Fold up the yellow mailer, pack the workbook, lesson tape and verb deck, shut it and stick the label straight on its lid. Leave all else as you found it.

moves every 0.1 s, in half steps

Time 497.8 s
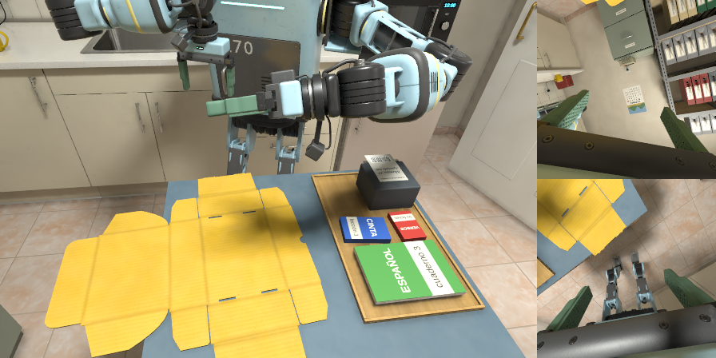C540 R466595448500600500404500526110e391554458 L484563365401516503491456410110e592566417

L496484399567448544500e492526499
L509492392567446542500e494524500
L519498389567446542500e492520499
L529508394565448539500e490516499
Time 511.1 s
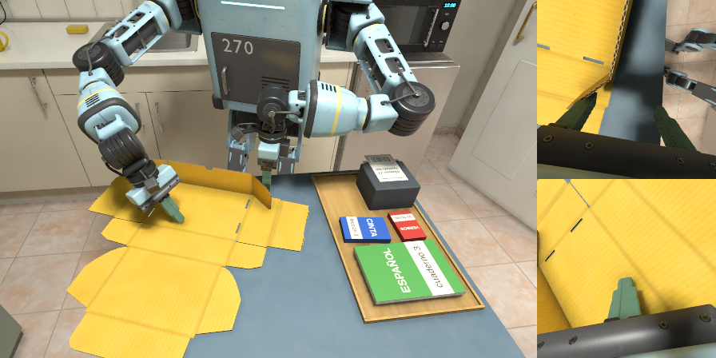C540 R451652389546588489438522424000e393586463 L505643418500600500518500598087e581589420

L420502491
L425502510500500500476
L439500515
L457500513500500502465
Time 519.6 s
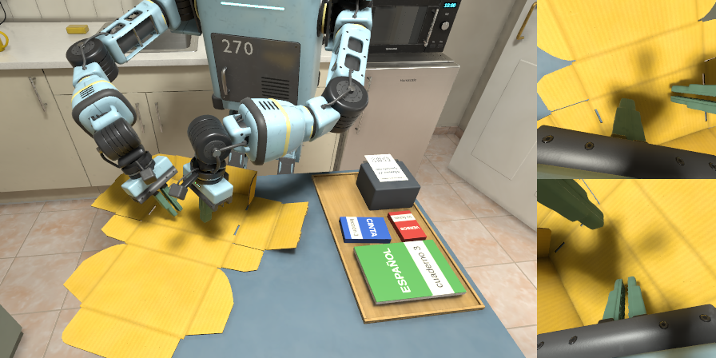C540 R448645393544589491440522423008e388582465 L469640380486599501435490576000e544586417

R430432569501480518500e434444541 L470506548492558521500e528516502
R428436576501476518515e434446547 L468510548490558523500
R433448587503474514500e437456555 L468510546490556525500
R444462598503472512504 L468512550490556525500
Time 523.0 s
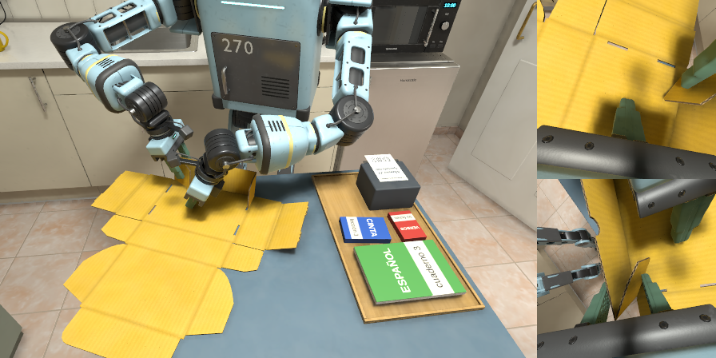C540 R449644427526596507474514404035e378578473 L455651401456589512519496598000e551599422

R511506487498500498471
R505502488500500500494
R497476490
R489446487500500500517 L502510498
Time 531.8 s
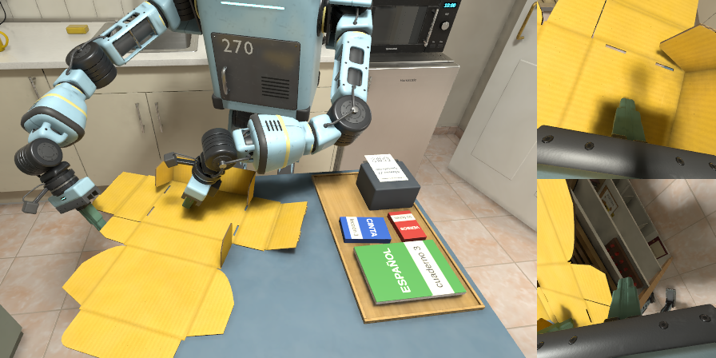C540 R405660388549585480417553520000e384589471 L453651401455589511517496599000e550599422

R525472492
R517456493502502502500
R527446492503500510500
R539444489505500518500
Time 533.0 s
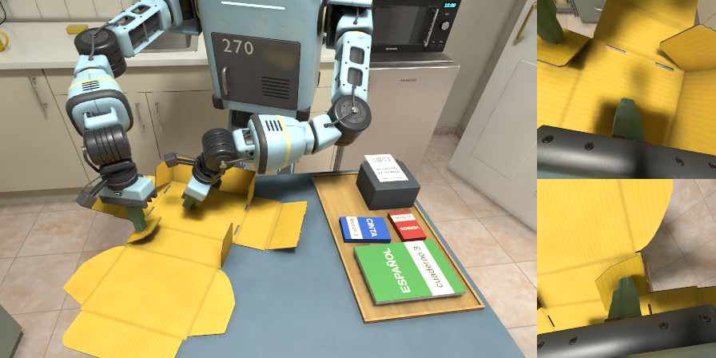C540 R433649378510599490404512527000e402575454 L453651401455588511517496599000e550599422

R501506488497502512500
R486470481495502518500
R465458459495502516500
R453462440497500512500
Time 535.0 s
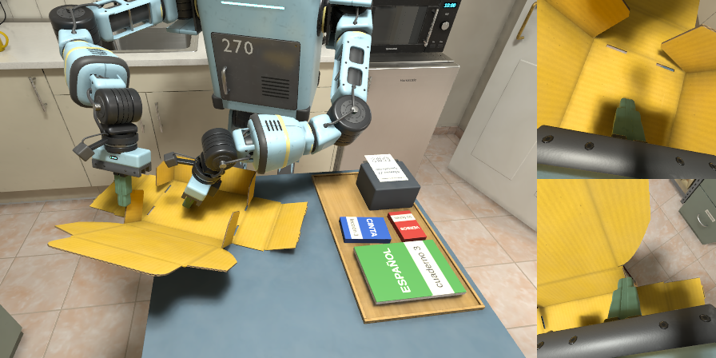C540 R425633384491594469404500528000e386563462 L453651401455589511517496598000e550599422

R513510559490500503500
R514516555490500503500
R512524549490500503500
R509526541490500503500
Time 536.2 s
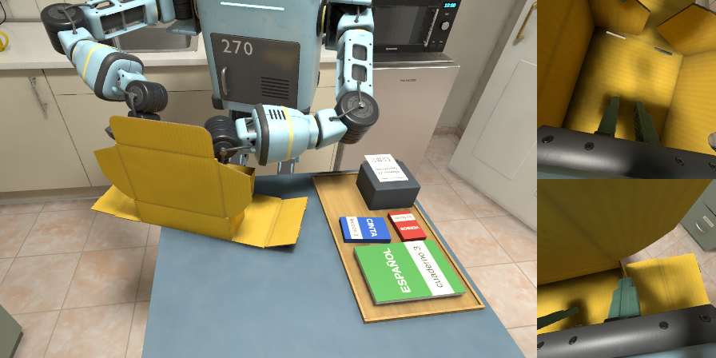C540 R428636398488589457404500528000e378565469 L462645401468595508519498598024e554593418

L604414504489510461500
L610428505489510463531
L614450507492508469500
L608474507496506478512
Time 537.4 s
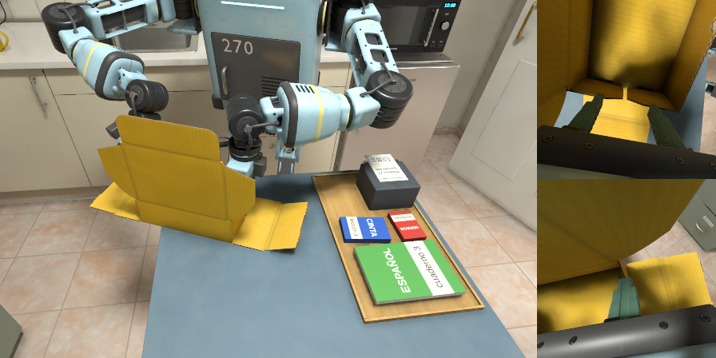C540 R429636399488589457404500528000e378565469 L492636392500600500528500596068e566580414

hold
hold
R493484507
R482466521504500496500
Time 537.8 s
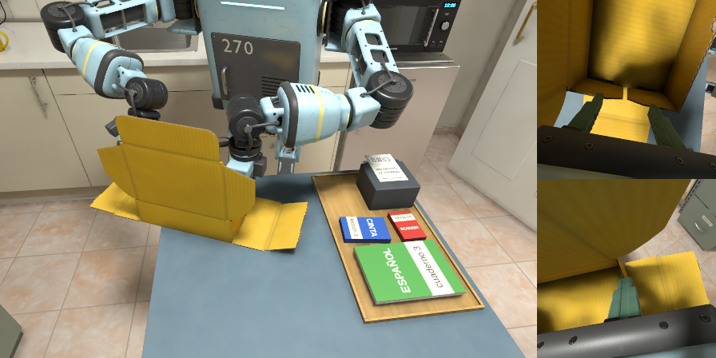C540 R428633400488590457404500527000e377564470 L492636392499600500528500596069e566581414

R452470544514496481500e447474562
R424496566525492466500e426484598
R408518571528492458500e429502611
R407534561526494458500e446516600
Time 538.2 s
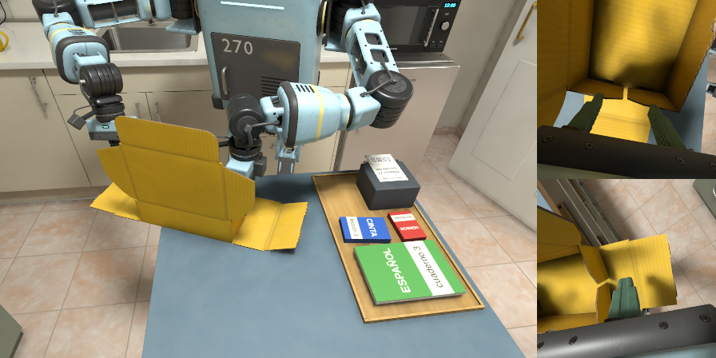C540 R412634414513595473405520525000e364561488 L492636392499600499528501596069e566581414

R406548544519494459500e465524579
R407560531515496463500
R412566523513496465500
R428570518509496467500
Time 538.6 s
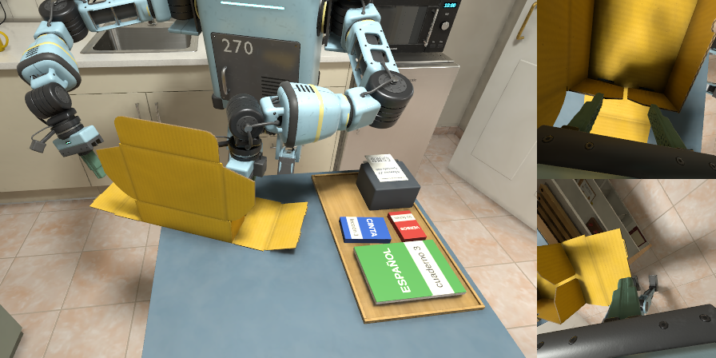C540 R392647421540590484413543525000e359568501 L492636392499600499528501596069e566581414

R471572506504498472500
R514572495500498480500
R535558489497500488500
R539536487497500492500
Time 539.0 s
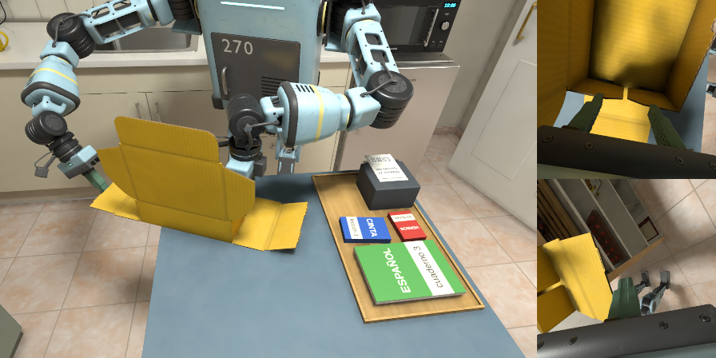C540 R395660421553584484420555524000e362578498 L492636392499600499528501596069e566581414

R531500490e505500490
R521472494e496480498
R519452493
R531448492502500502500
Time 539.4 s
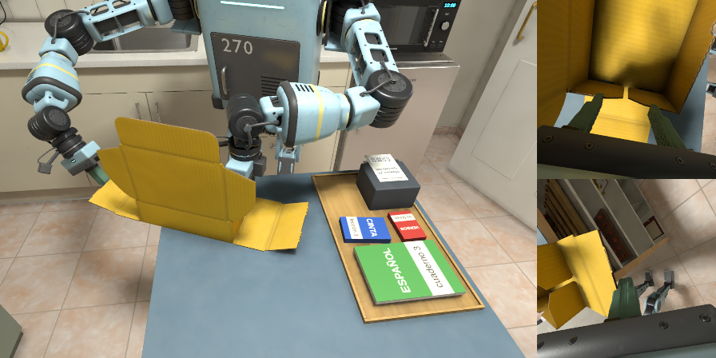C540 R399654419553583484420555524000e362576498 L492636392499600499528501596069e566580414

R543446487503500506500
R551448486503500512500
R562454483501500514500
R568460481499500514500
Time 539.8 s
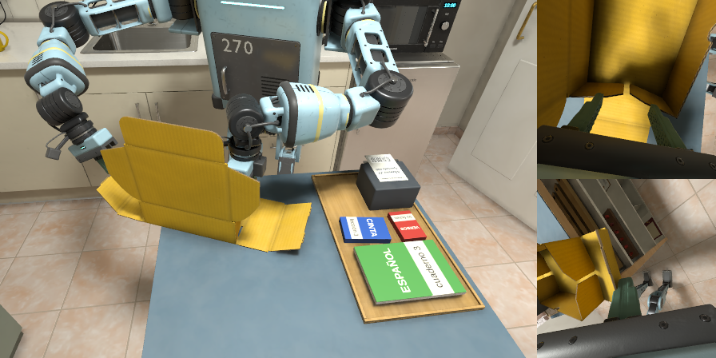C540 R409643416545588484416548525000e362570495 L492636392499600499528501596069e566580414

R570458480500500522500e516462455
R574452478499500534500
R574458478498502544500
R574470478498504548500
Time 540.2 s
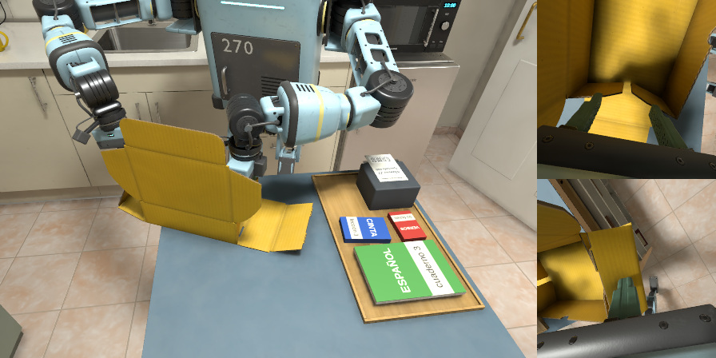C540 R425634412520597484406524526000e367561483 L492635391499600499528501596072e566580414

R570486480500506548500
R562498481500506544525
R537502487498504526500
hold
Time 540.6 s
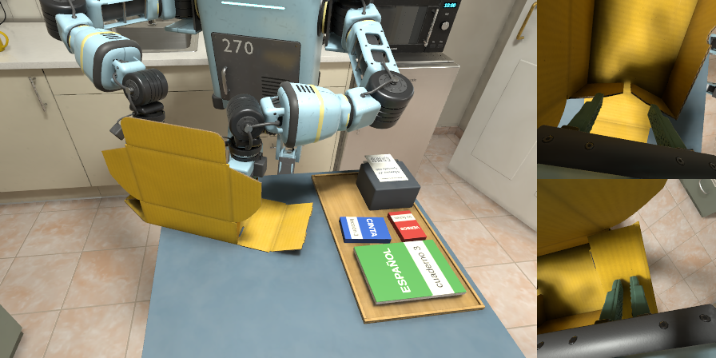C540 R435633408495598483404500529020e381556466 L492636391499600499528501596069e566580414

R500500498
R500502498500500500526
R502502498
hold
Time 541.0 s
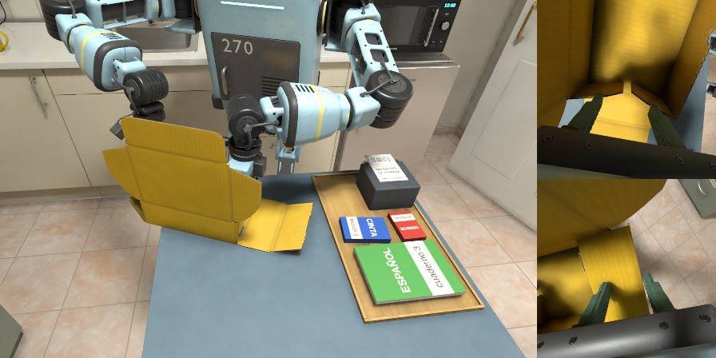C540 R435633408495598483404500529051e381556466 L492636392499600499528501596069e566580414

hold
R500502500500500500526
hold
hold
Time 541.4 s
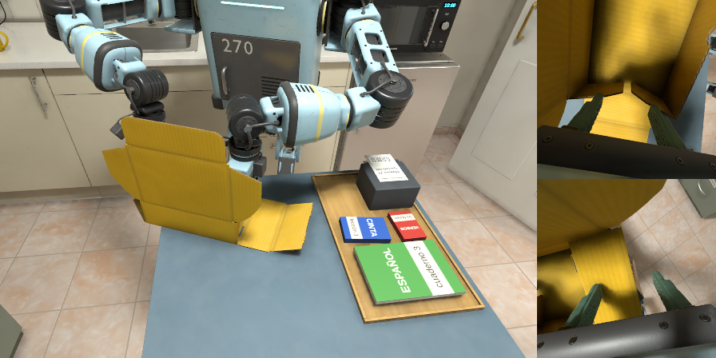C540 R435633408495598482404500529076e381556466 L492636392499600499528501596069e566580414

hold
R500504498500500498491
R502516496492496481500e476512522
R504528496481492468481
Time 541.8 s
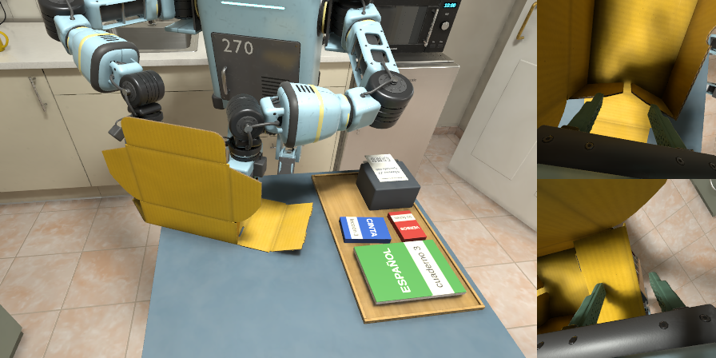C540 R436635408504597478404510527061e379557468 L492636392499600499528501596069e566580414

R502538496475496482500
R500550498475500506496
R496572502477506530500
R488586505481512541495
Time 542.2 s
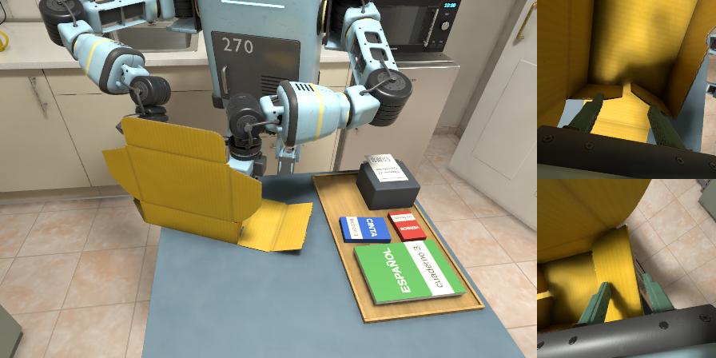C540 R437637408500590456404512525047e376561472 L492636392499600499528501596068e566580414

R499504492502500498500 L499504492500500500500
R497506492511496491504
hold
hold
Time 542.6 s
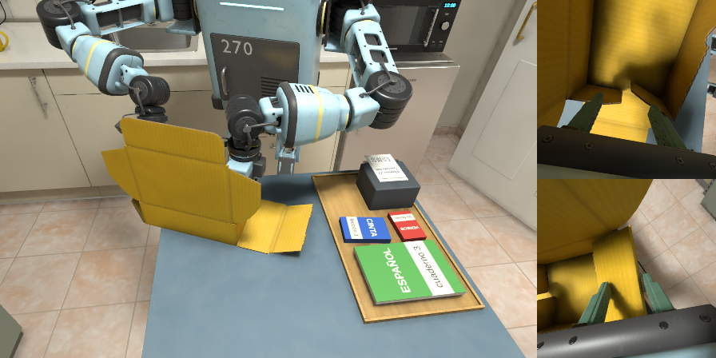C540 R436637407503590456404515524050e375563472 L491636391499600499528501596069e566581414

L504504498500500500500
L502504500
hold
hold
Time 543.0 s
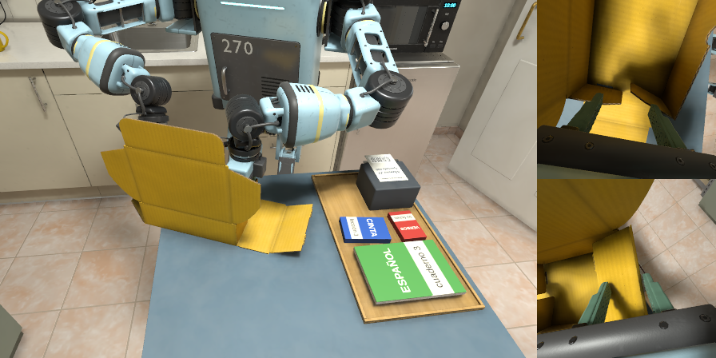C540 R437637407502590456404514524050e375562472 L492636391499600499528501596070e566580414

hold
hold
hold
R500508500502500502496 L502510502
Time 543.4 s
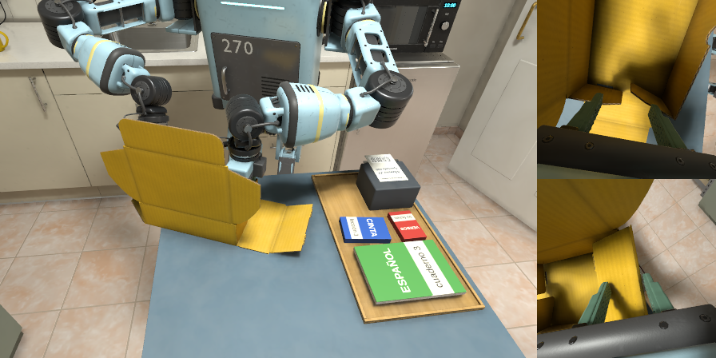C540 R437637407502590456404514524049e375562472 L492636391499600499528501596070e566580414

R502508500 L502514502
R508508499506500504500 L502516502
R518508497511500507500e528490472
R520514498509500507500
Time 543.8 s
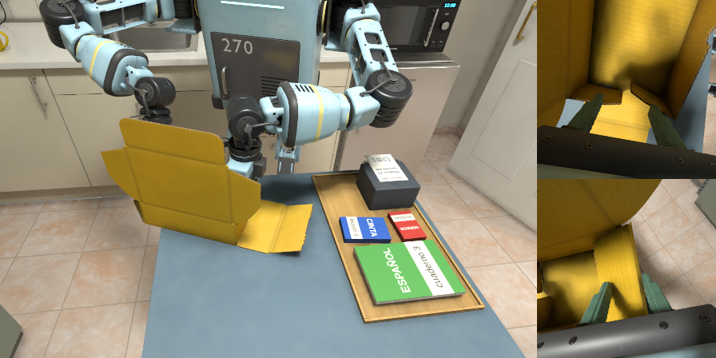C540 R439637406499592460404510525047e378561469 L492636391499600499528501596069e566580414

R514518497505500506503
R504528498502500502500
R500530498
R498522498498500500500 L502514500
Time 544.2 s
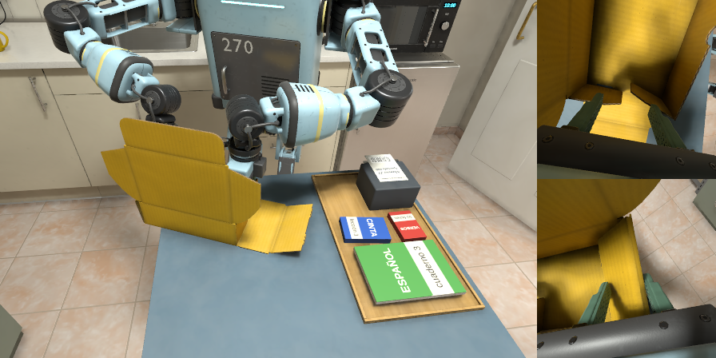C540 R440642406498592461403508525050e381563467 L492636391499600499528501596069e566580414

hold
hold
hold
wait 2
R490528501495504512500
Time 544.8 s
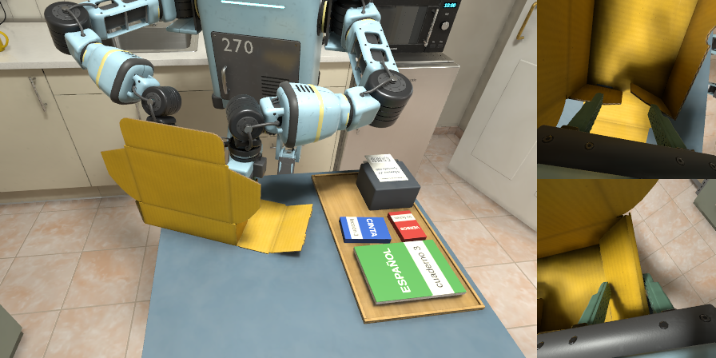C540 R440643406497592460403507525050e381564467 L492636391499600499528501596069e566580414

R482548505490508521496
R481540507493506517500
R486516505495504510476
R490502501
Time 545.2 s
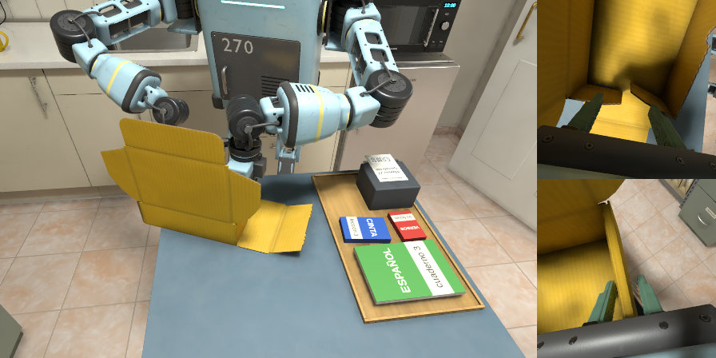C540 R436650408485588456404498529026e383569466 L492636391499600499528501596069e566580414

R494498500500500502467
R496496498
R496498500
hold
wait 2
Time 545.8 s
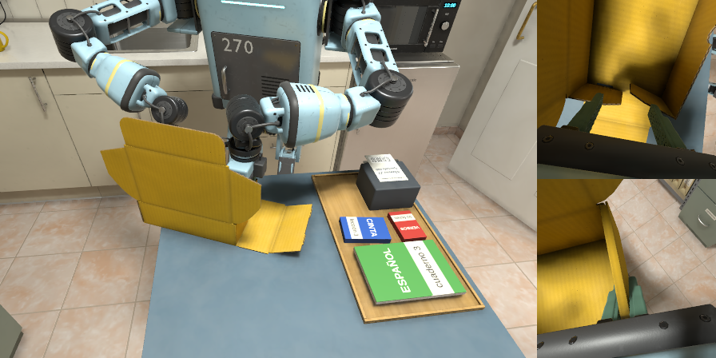C540 R436649408486588455404498528009e382568466 L492636391499600499528501596069e566580414

R498516500502502502505e506500495
R496530500
R496540500
R496550500
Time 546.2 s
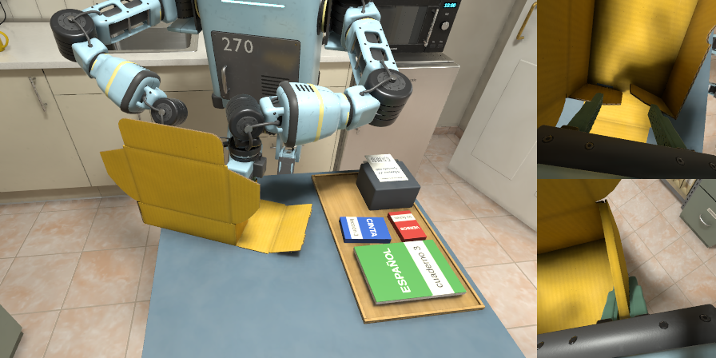C540 R436651408486588455404499528010e383569466 L492636391499600499528501596069e565580414

R496546500502502502505
R496542500
hold
hold
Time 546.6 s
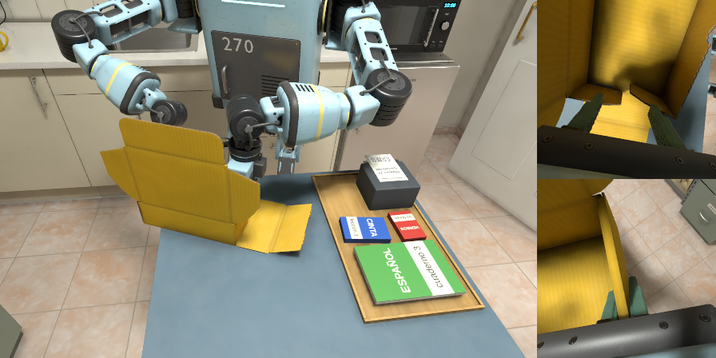C540 R436652408487590458404499528010e383569466 L492636391499600499528501596069e565580414

hold
hold
R494538498496502504515
hold
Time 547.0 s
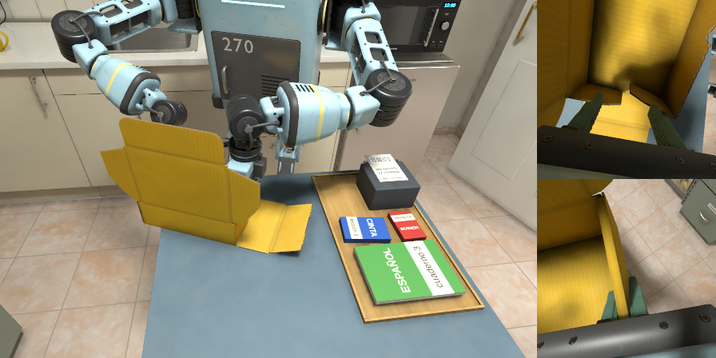C540 R436652408487590458404499528010e383569466 L492636391499600499528501596069e565580414

hold
hold
R498538496496500504507
R498538496495504510500
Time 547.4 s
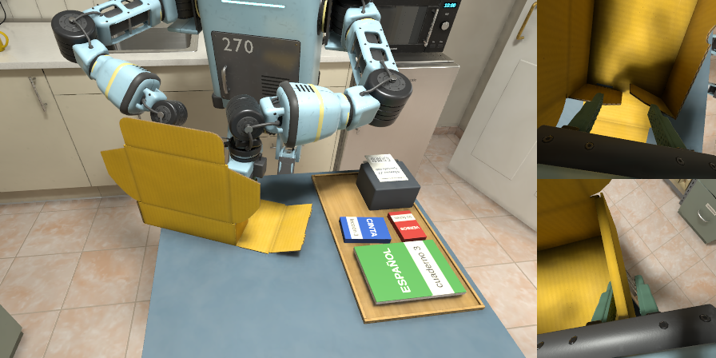C540 R436652408486590458404498529028e383569466 L492636391499600499528501596069e565580414

R498536496497506514509
R502514498498502506500 L496506502
R508484503497496494508e489488507 L488496505500500500492
R513438515503496492500e481458510 L498472502500490502500
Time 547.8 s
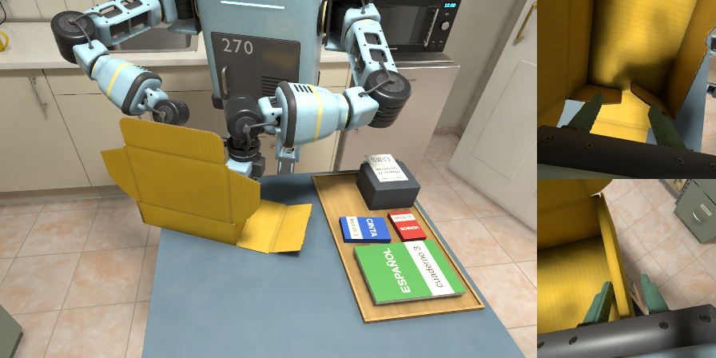C540 R436651409485590460404496529042e383568465 L491636391499600500528500596068e565580414

R514394527511500493497e483434511 L516446497502478504472
R535404517521500486500 L539454495506464504500
R559438491530496476479 L555484492507450507474
R575486468530494474500 L561504487509442507500
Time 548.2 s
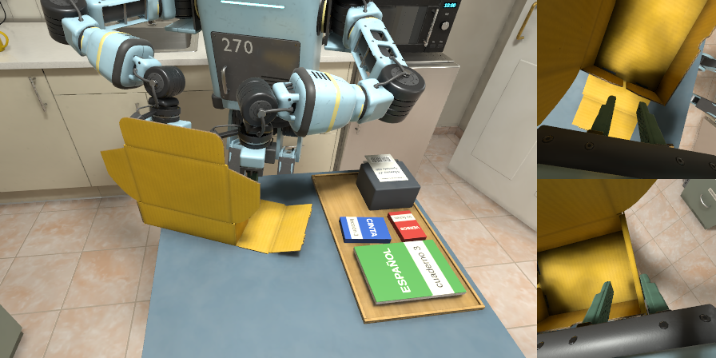C540 R443631411495596473404503528042e382557465 L498627390495600501501499600026e573578414

R582526457524496476460 L561504485509440507483
R573558464513498485464e562542459 L559504489511440509500
R558574473504500494500e559542467 L555506488511442509492
R535578485e542544479 L551510486513442507500
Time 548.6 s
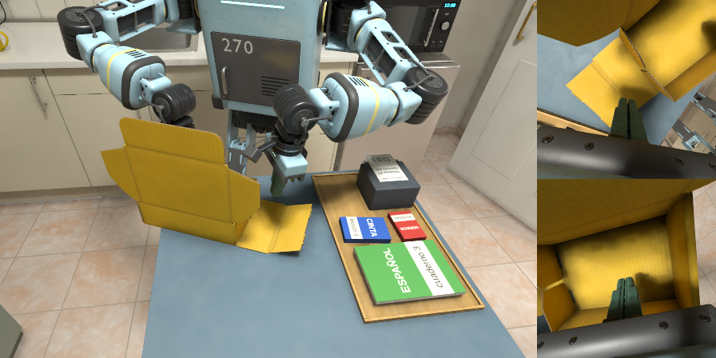C540 R458641403507598484404511527000e395565456 L511627387487599505458490590000e587580418

R512576495e523542494 L547516486515444507500
R500564500 L543518483515444509500
R498550500 L541516483517442509500
R500534502 L543522483519444510500e538506521
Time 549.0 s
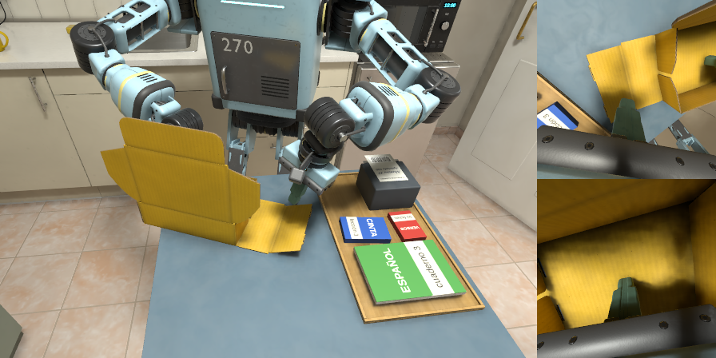C540 R460653402507598484404512527000e399572455 L520629383477597509425477562000e596582423

R500528504 L544526480519446512500
L546538478517456513500
L550548478515466517500
L540560483512480519500
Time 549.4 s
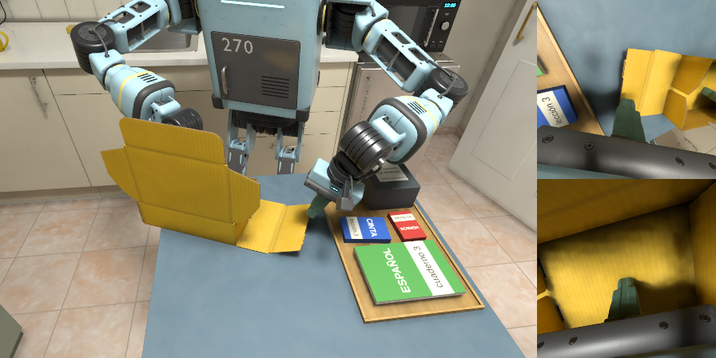C540 R460653402507598483404512527000e399572455 L531637379464593511412462529000e604584429

L521568492508494519500
L498562498505500514500
L484542501501500508500
L484522501
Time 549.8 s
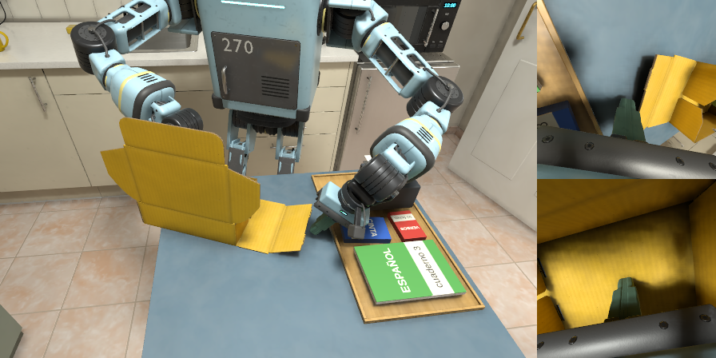C540 R460653402507598483404512527000e399572455 L532649379454587514416452525000e604591431

hold
L498502498
L500502498
hold
hold
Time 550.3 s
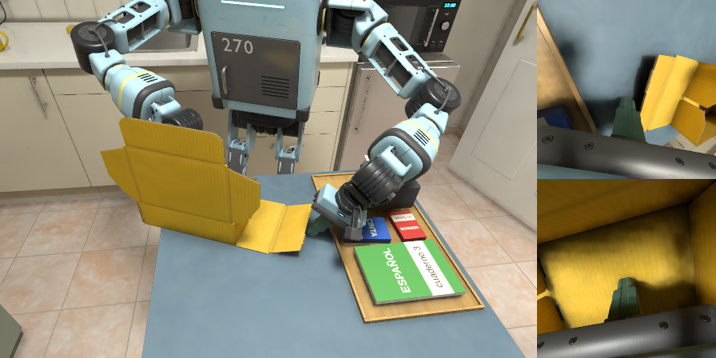C540 R460653402507598483404512527000e399572455 L531650379454588514416452525000e603591431

L477502506500500502500
L457500513502500504500
L447484516
L445464514500500500500e487488485
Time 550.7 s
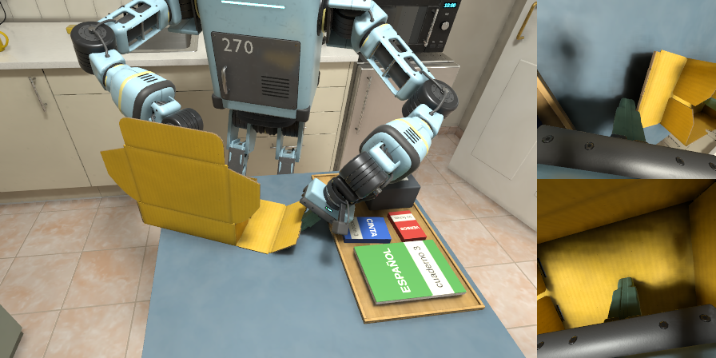C540 R460653402507598483404511527000e399572455 L523647382452587514417450524000e601592431

L439458515496500498500
L434460517493500491500
L428454518487500483500
L432454519480500472500
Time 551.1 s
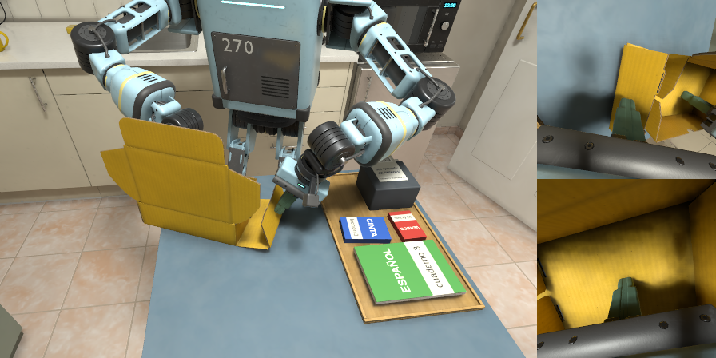C540 R460653402507598484404511527000e399572455 L510637386461592507412461528000e596589426

L430460518477498466500
L428470520475496460500
L430488518475496460500
L436500517477496464525
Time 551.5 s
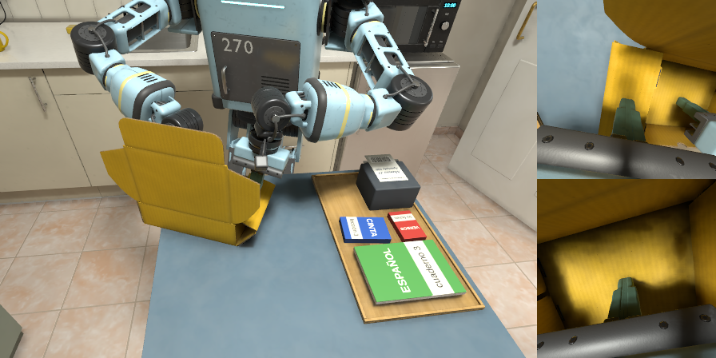C540 R460653402507598483404512527000e399572455 L495632390488599488405492530000e578584417

L461504509486496477500
hold
hold
L502504496500500500526
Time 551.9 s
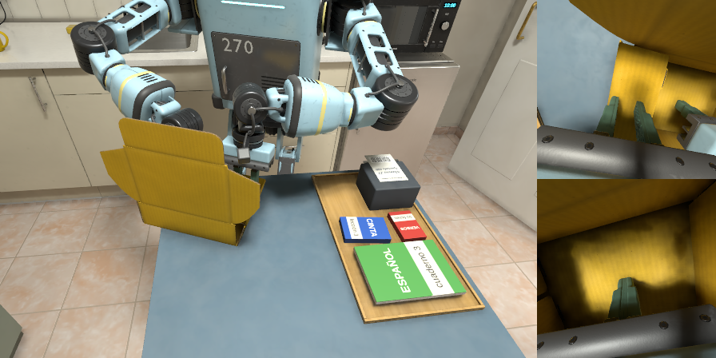C540 R460653402507598483404512527000e399572455 L492632391495599483404500529031e570583415

hold
L498504498
hold
L500502498500500500525
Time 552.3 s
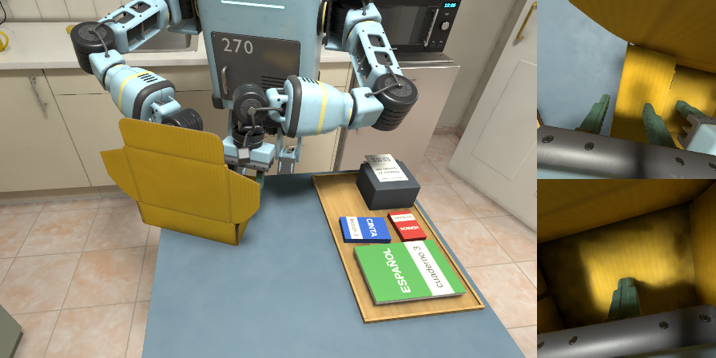C540 R460653402507598483404512527000e399572455 L492632391495598483404500529057e570583415

L500502498
hold
hold
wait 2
L496516496502504520492
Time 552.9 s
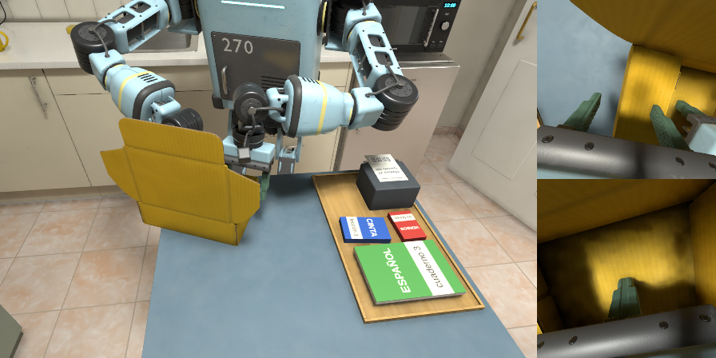C540 R460653402507598483404512527000e399572455 L492632391495598483404500528075e570583415

L494530496501508538479
L496542498490504529500e552530524
L496548498475500510490
L500558498464494493500
